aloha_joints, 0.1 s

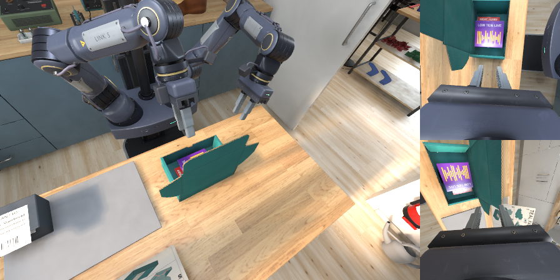R joints -18 33 41 53 -55 95 -49, 539 -42 340, 47 0 -88, 88 0 47, 40. L joints 28 21 49 74 -15 85 -74, 487 185 237, 11 -39 -91, -99 1 -12, 30. Torso joints 387. Base. Camera 799 -168 714, -45 35 -82, 50 86 10
[0.490, 0.360, 0.859, 1.289, -0.256, 1.488, -1.296, 0.27, -0.319, 0.578, 0.717, 0.922, -0.969, 1.650, -0.862, 0.36, 0.387, 0.000, 0.000, 0.000]

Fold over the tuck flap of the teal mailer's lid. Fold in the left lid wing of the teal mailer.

[0.482, 0.360, 0.860, 1.290, -0.258, 1.488, -1.289, 0.27, -0.311, 0.573, 0.718, 0.928, -0.965, 1.647, -0.864, 0.36, 0.387, 0.000, 0.024, 0.000]
